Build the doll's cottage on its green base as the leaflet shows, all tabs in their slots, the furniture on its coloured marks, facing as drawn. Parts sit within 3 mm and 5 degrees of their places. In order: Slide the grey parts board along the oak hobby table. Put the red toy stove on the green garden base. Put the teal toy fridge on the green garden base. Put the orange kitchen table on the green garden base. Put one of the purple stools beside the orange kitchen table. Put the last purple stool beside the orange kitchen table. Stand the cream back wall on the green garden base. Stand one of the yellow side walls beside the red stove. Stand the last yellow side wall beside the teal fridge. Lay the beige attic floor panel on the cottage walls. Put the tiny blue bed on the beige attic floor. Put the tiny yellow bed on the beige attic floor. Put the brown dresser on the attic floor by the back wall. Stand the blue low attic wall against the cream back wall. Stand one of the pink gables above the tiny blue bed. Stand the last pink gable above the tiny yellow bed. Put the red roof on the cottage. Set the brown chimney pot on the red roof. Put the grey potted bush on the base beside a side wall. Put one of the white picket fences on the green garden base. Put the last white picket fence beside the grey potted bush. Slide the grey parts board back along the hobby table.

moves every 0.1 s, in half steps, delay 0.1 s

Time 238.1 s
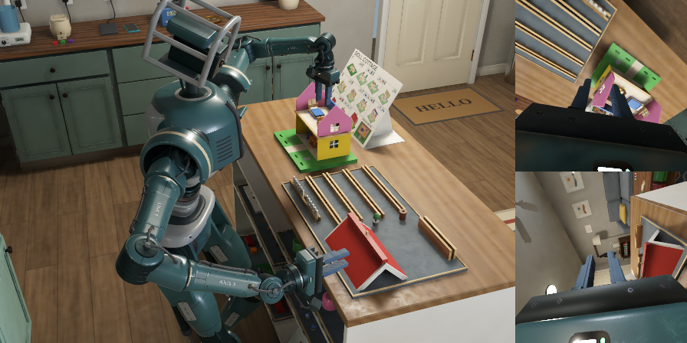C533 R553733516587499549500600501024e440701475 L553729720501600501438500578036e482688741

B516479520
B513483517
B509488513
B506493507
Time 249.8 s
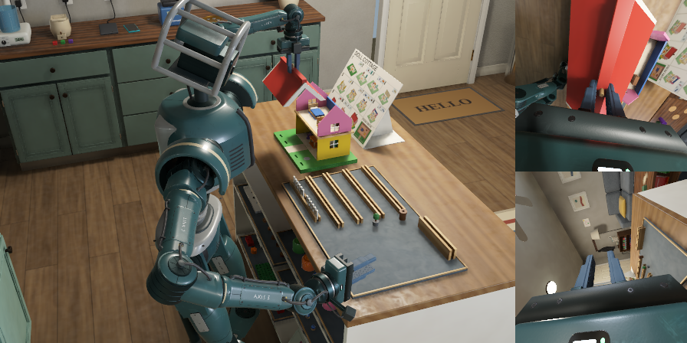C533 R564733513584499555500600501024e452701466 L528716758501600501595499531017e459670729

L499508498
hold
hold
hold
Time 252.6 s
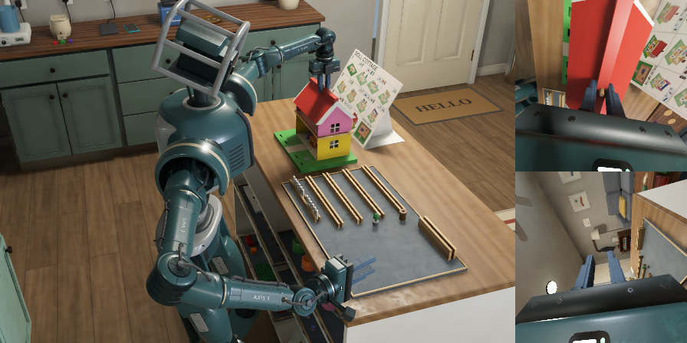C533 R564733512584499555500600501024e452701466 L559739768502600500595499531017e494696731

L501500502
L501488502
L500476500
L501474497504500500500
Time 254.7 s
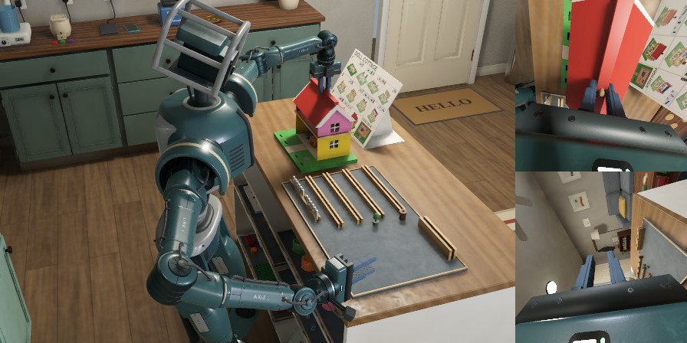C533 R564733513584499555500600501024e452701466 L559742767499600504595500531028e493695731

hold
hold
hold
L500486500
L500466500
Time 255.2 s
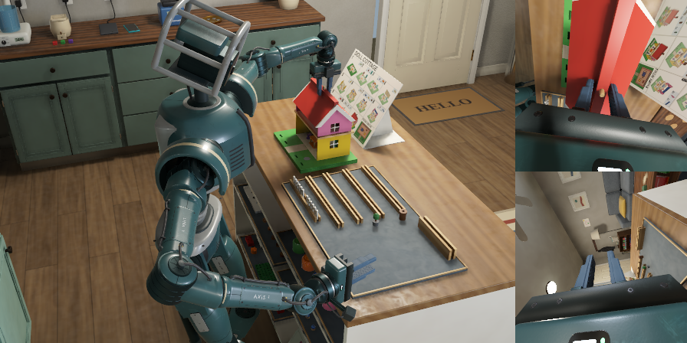C533 R564733513584499555500600501024e452701466 L559741767499600504595500531028e493695731

L502440499
L504420494500502500516
L513414475
L522424451497500499500e532494492
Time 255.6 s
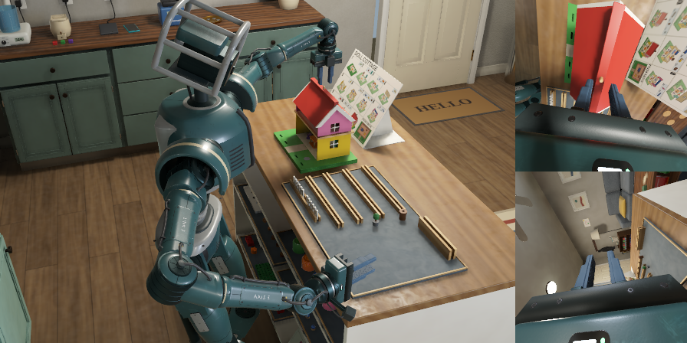C533 R564733513584499555500600501024e452701466 L561724764500600503595499531043e499697729

L534458425e519496494
L542494408496500500500e513506494
L545522401493500499500
L545534401490500498500
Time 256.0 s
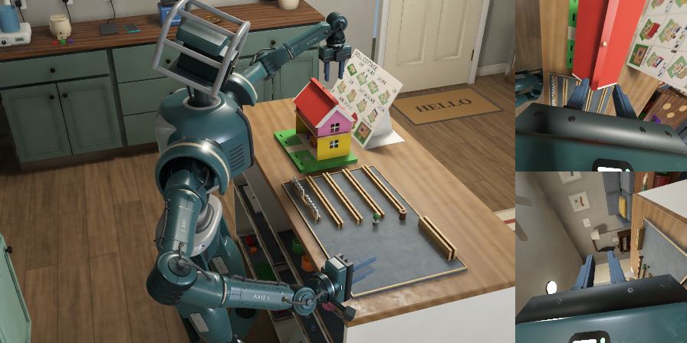C533 R564733513584499555500600501024e452701466 L569723745501600500595499531044e502697728

L543542401490500498500
L544544403490500498500
L544546403490500498500
L543546406490500498500e526524484
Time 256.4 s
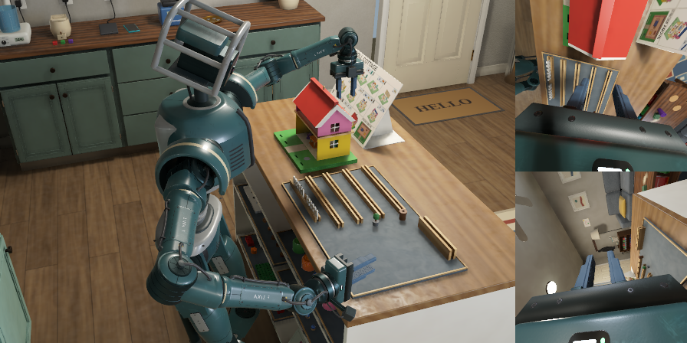C533 R564733513584499555500600501024e452701466 L577731727502600494595500531044e506703725

L543546406489500496500e526520484
L543542406489500496500e530522480
L542544404490502498500e534530474
L543544406492502497500e536534468
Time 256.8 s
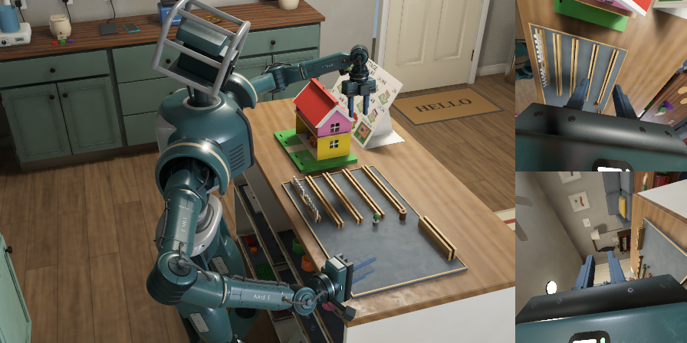C533 R564733513584499555500600501024e452701466 L586740707504599488595500531044e513708721

L543544406491500495500
L543542406489500496500
L541544407490500498500
L543544406490500498500
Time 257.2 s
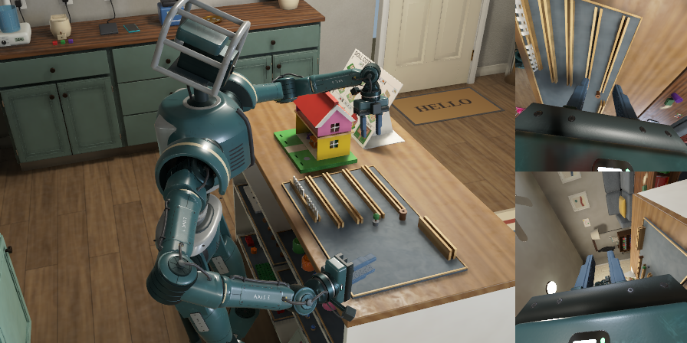C533 R564733513584499555500600501024e452701466 L595749687506598481595500530044e521715713

L543544406491500495500
L543544406491500495500
L541546407492500497500
L540548409492500497500
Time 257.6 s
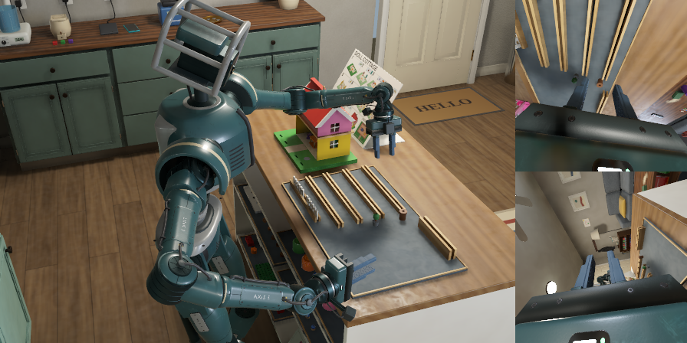C533 R564733513584499555500600501024e452701466 L604759667508596475595500530044e529721701

L539554412492500497500
L539560416492500497500
L535570423494500496500
L531576433494500496500
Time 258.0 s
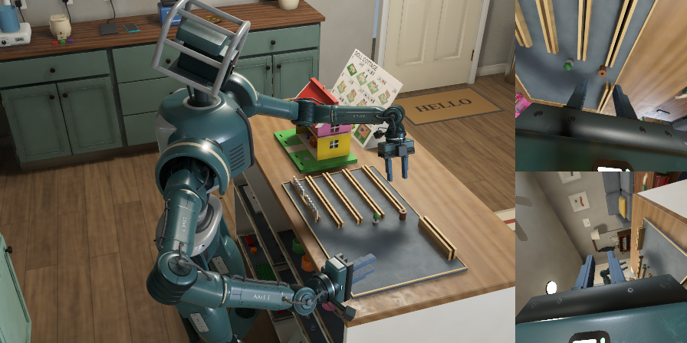C533 R564733513584499555500600501024e452701466 L612772649509595469595500530044e536726688

L521578453
L514570472
L506554489499500498500
L503536497
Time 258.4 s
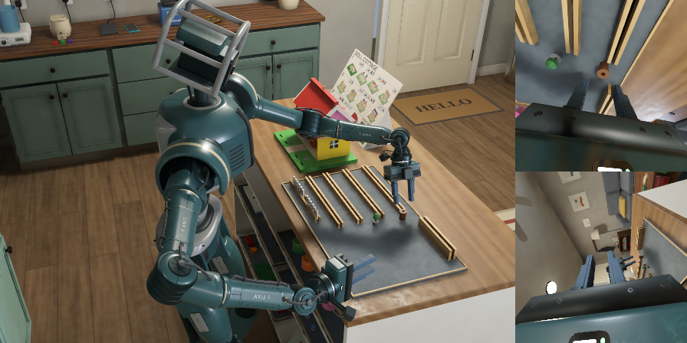C533 R564733513584499555500600501024e452701466 L616786642510594468595500530044e538729679

L501518502
L500506500
L498502501
hold
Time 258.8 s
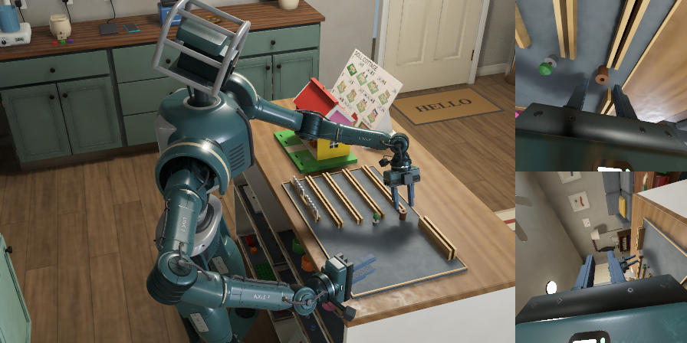C533 R564733512584499555500600501024e452701466 L616789642511594467595500530044e537730678

hold
hold
L502508499
L502518499
L501530497
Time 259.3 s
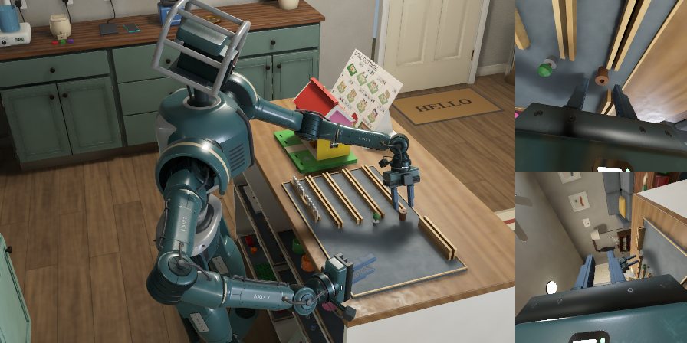C533 R564733513584499555500600501024e452701466 L616791642510594467595500530044e537730677

L502534499
L500530500
L500522500
hold
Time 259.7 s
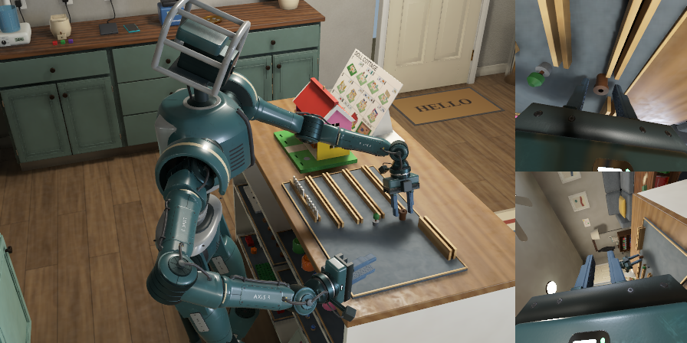C533 R564733513584499555500600501024e452701466 L616797642510594467595500530044e538731674

hold
hold
L500500500500500500460
L500500500500500500460
L500500500500500500460
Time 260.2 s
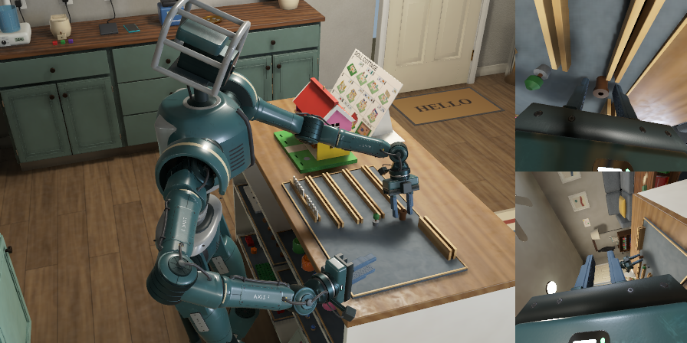C533 R564733513584499555500600501024e452701466 L616797642510594467595500530033e538731674

L502500499500500500466
hold
L500500500
hold
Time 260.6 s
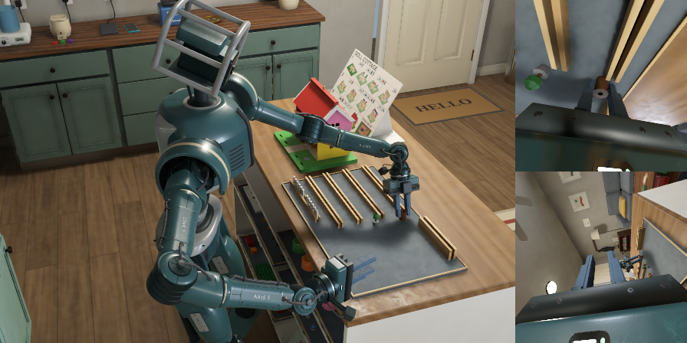C533 R564733513584499555500600501024e452701466 L616797642510594467595500530024e538731674

hold
hold
L500486500
L500468500
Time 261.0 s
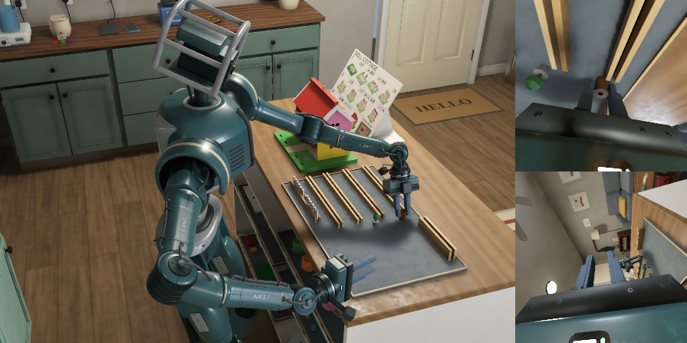C533 R564733513584499555500600501024e452701466 L616796642510594467595500530024e538731675

L499442503
L497422508500498500500
L490410522501496502500
L482408539501494502500
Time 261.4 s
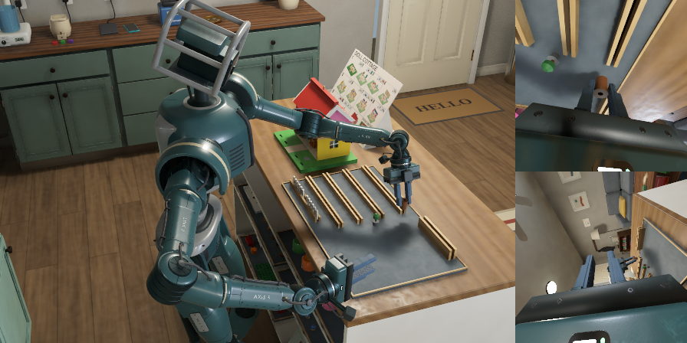C533 R564733512584499555500600501024e452701466 L615781644511594468595499532024e537728682

L475414557499490503500e475488562
L468426569499488503500
L464438580501486502500
L462444585501486502500
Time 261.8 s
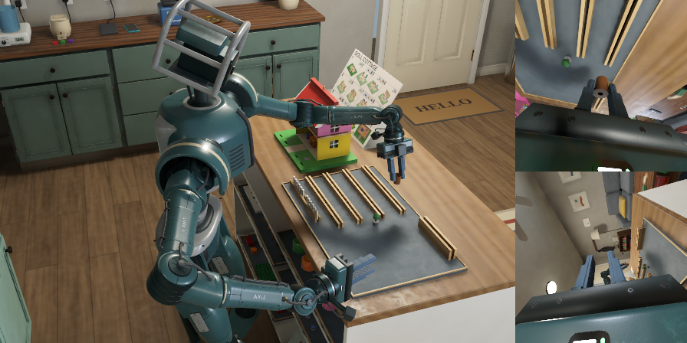C533 R564733513584499555500600501024e452701466 L608763660514594470591500541024e531725696

L459452589501484502500
L459456589501484502500
L458458592501484502500
L459458593501484502500
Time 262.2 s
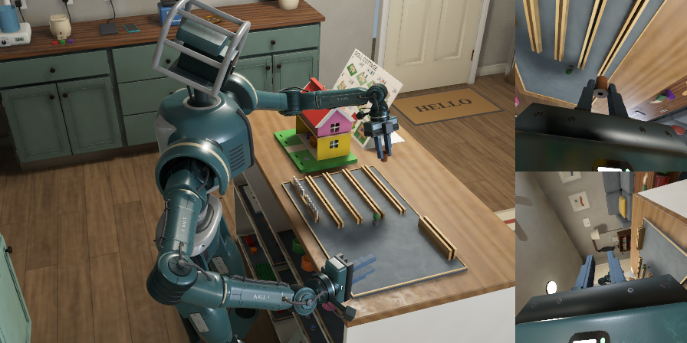C533 R564733513584499555500600501024e452701466 L600755677516595472587500550024e521721710

L459458593500482500500
L460460591500482500500
L460460591500482500500
L459458593501480502500
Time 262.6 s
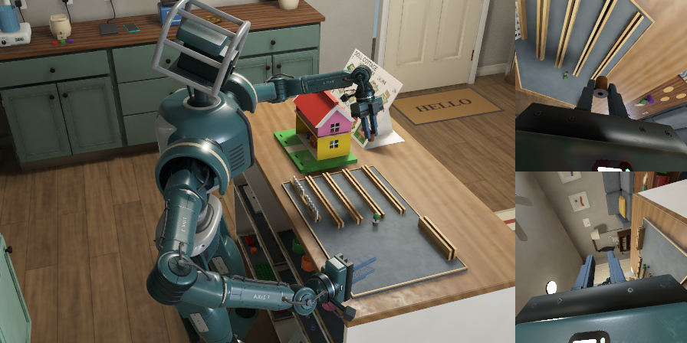C533 R564733513584499555500600501024e452701466 L592746696520595475579500561024e509713722

L459458593501480502500
L459458593500482500500
L458460592500482500500
L458460592500482500500
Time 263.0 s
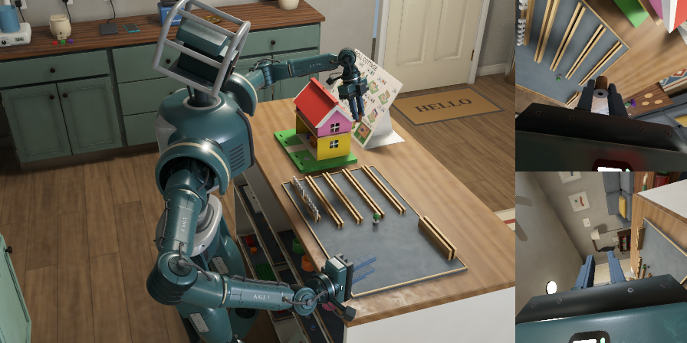C533 R564733513584499555500600501024e452701466 L583737716523595478570500571024e497701729

L457458594500482500500
L457456594500482500500
L459458593502482499500
L458460592501482497500
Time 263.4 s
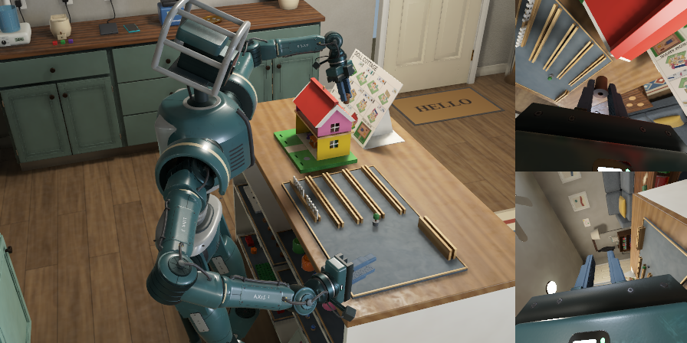C533 R564733512584499555500600501024e452701466 L573727738527595482559499581024e486682732

L459460593499484498500
L455464595500486500500
L455474595500486500500
L456486592500486500500
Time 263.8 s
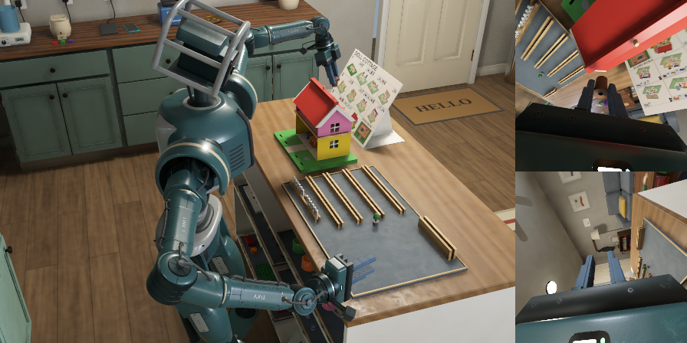C533 R564733513584499555500600501024e452701466 L565721755529594484551499586024e482676731

L465508577500490500500
L475530555500492500500
L489536529
L495530509
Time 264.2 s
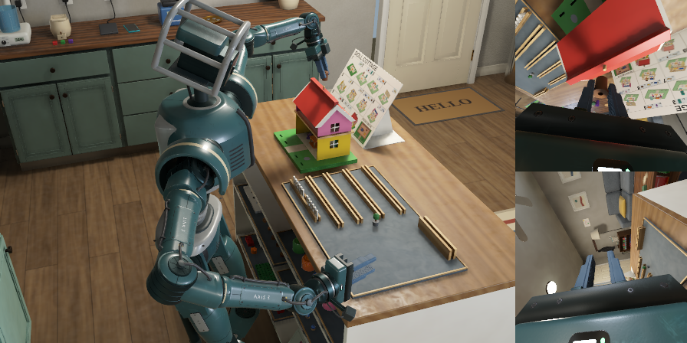C533 R564733513584499555500600501024e452701466 L560726768531594485545500589024e482677732

L500518500
hold
hold
L500502500
hold
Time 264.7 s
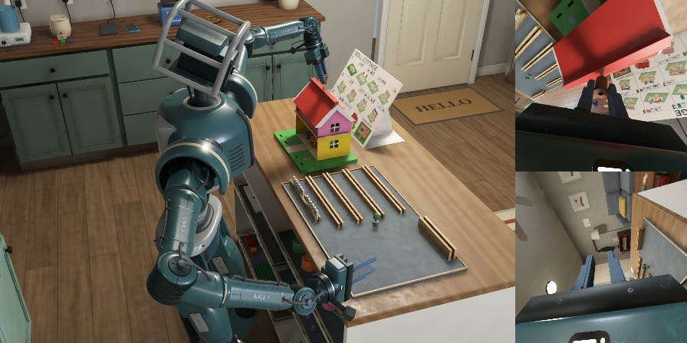C533 R564733513584499555500600501024e452701466 L559727768531594485545499589024e482678732

L500500500
hold
hold
L502508499
L502516499
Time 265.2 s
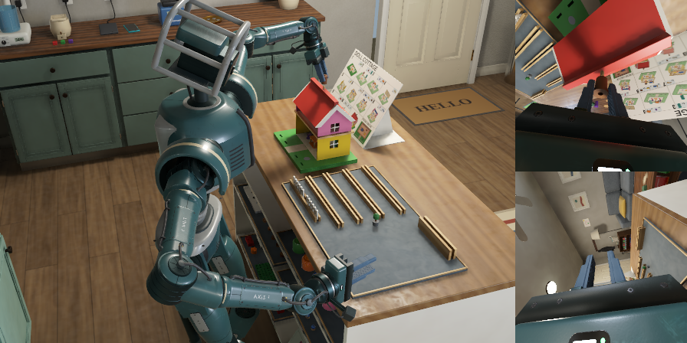C533 R564733513584499555500600501024e452701466 L560728768531594485545499589024e482678732

L502518499
L502516499
L499516498
L500514500
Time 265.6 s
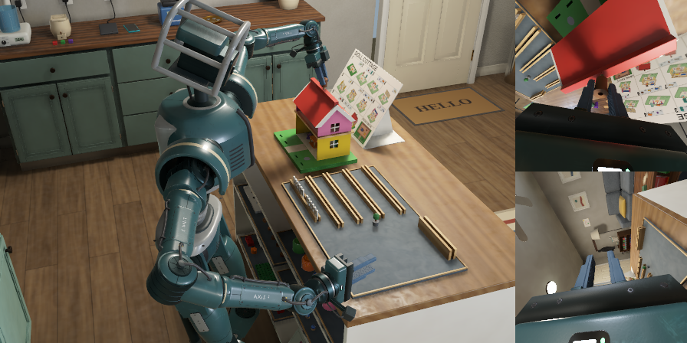C533 R564733513584499555500600501024e452701466 L560731767531594485546500589024e482678732

L500512500
L500512500
hold
hold
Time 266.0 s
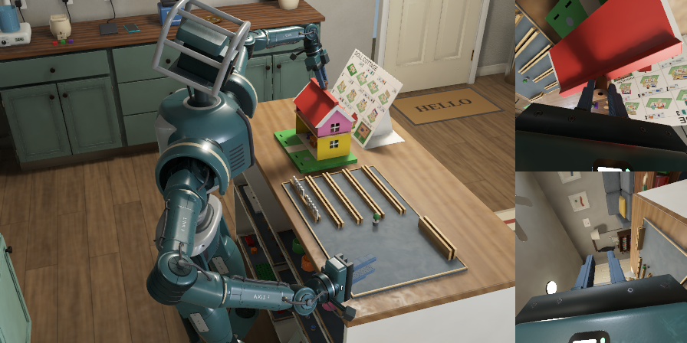C533 R564733512584499555500600501024e452701466 L560733767531594485546499589024e482679732

hold
hold
L500502500501500502512
hold
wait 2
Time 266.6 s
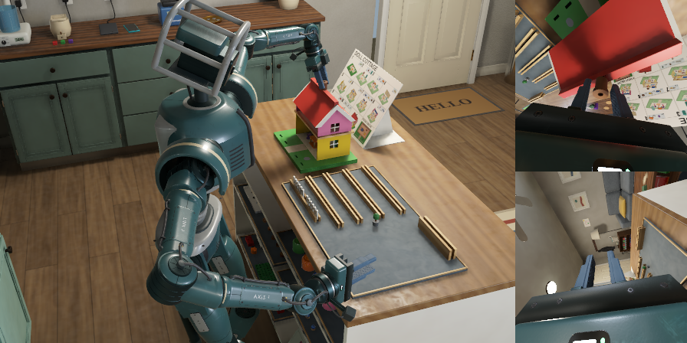C533 R564733513584499555500600501024e452701466 L560734767530594485546499589036e482679732

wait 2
L500484500
L500466500
L500440500
L503422492e501494497
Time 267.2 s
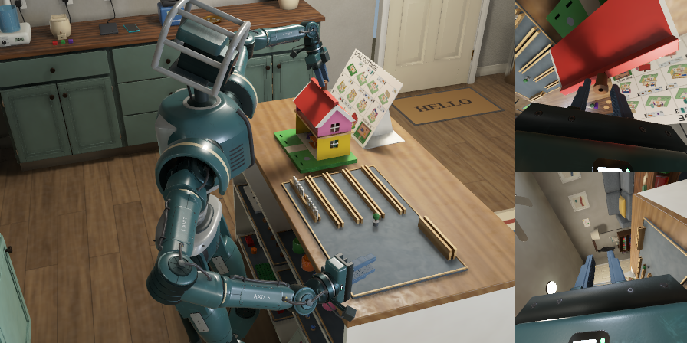C533 R564733513584499555500600501024e452701466 L560729767530594485545499589036e482678732

L508422465504506498500e490482498
L517440435507514497500e479472497
L522472413514522496500e472468495
L525504401515526495500e472476495
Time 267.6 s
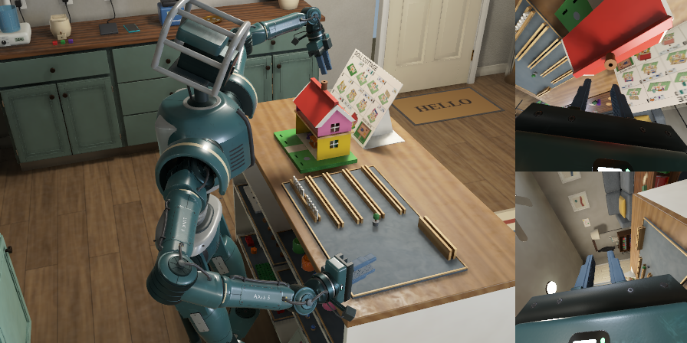C533 R564733513584499555500600501024e452701466 L562714758531594487551495586036e478673731

L524526399518528496500e477488497
L524534403518530496500e490492498
L524538408518532496500e502496499
L523540410520532495500e509502500
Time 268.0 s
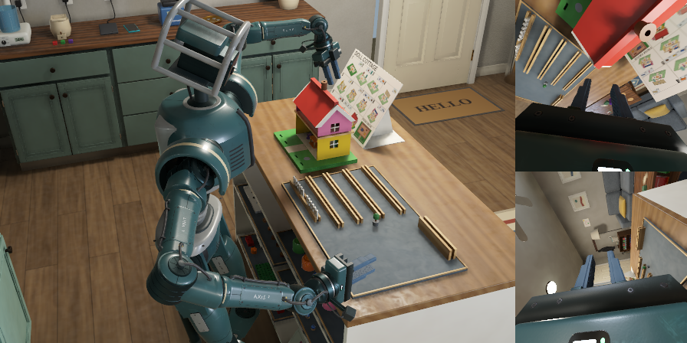C533 R564733513584499555500600501024e452701466 L567720738531595494567482572036e476670730

L522540413521532497500
L520540418520532500500
L521536420520532500500
L519536421520532500500
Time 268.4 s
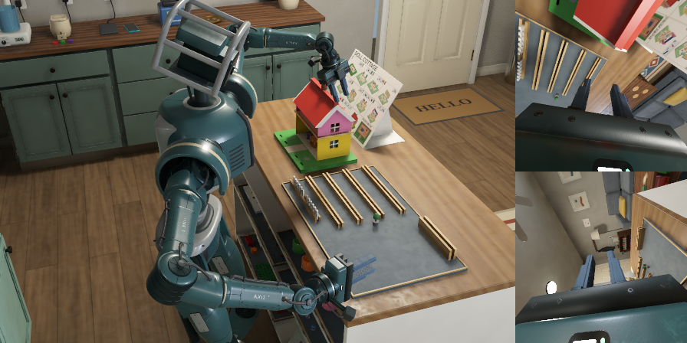C533 R564733513584499555500600501024e452701466 L572728720532595501582472551036e481674731

L520536423520532500500
L519536426521532502500
L518536428521530502500
L519534430521528502500
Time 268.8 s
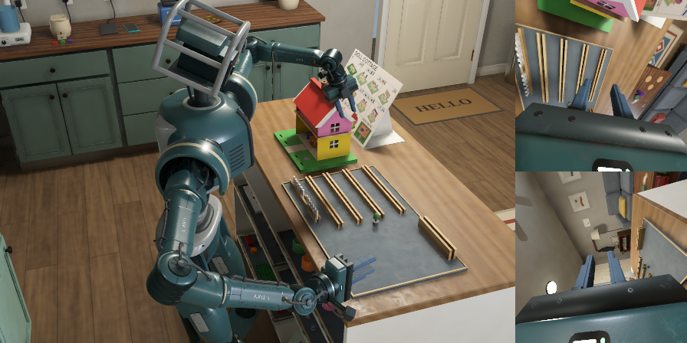C533 R564733512584499555500600501024e452701466 L576735704532594508591467525036e492696731

L520532427521530502500
L520532423521532503500
L520534423521530503500
L520534423522530505500
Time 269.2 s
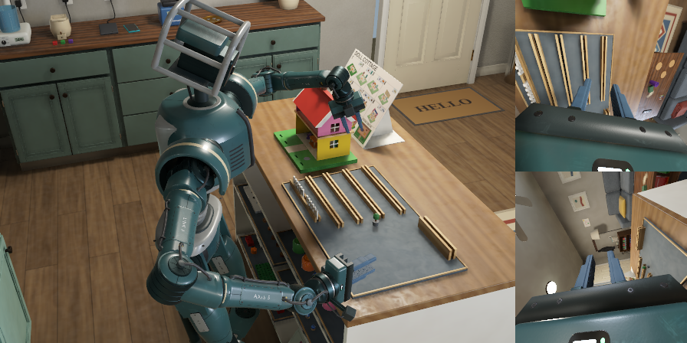C533 R564733513584499555500600501024e452701466 L580742688533593515594466500036e506716722

L520534423522532505500
L519536421522532505500e556526450
L518538419520530506500e558504454
L520538418521530508500e561490455
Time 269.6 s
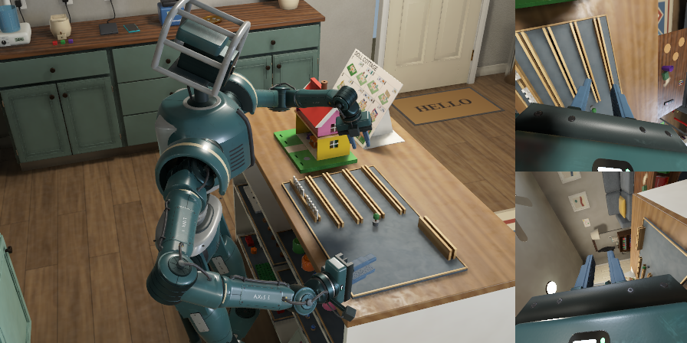C533 R564733513584499555500600501024e452701466 L584750672534591523593473474036e519722711

L522540418521530508500e562488448
L521544416521530508500e562490439
L520552414521528508500e558494434
L519558417520528511500e555498427
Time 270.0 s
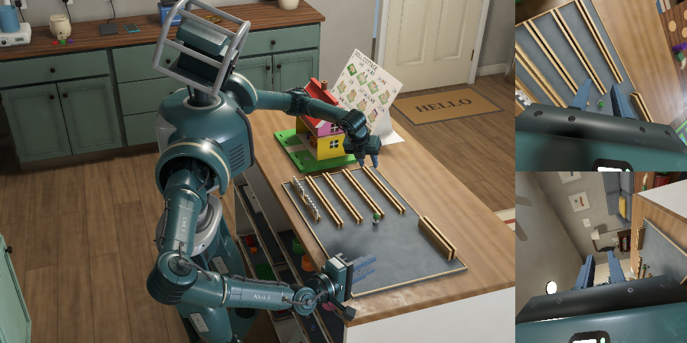C533 R564733513584499555500600501024e452701466 L588759654534589530586484451036e532720699

L519568421518526510500e542510424
L517576431517524508500
L512578449511518506500
L506574469507510506500
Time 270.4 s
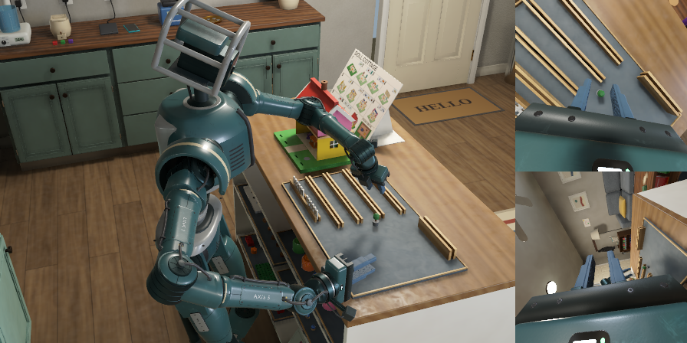C533 R564733512584499555500600501024e452701466 L592774638534587536576498435036e539723683

L502558486
L499538494500502500500
L499520498
hold
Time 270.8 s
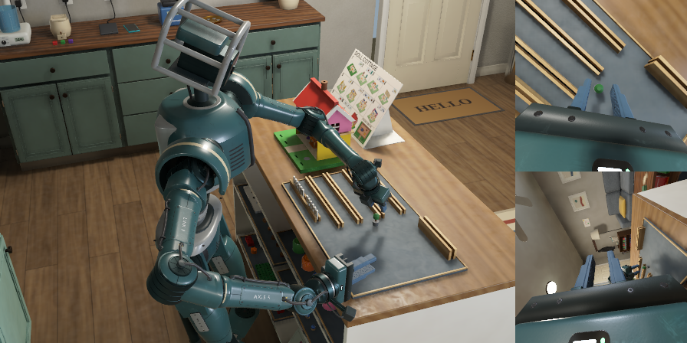C533 R564733513584499555500600501024e452701466 L593784635533587537574500433036e538727680

hold
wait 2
L501510502
L501520502
L500532500499500498500
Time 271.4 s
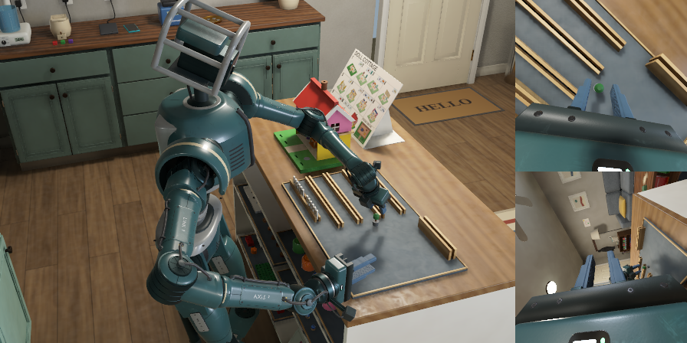C533 R564733513584499555500600501024e452701466 L593786636534587537574500433036e538728680

L500536500
L500534500
L500522500
L499512498
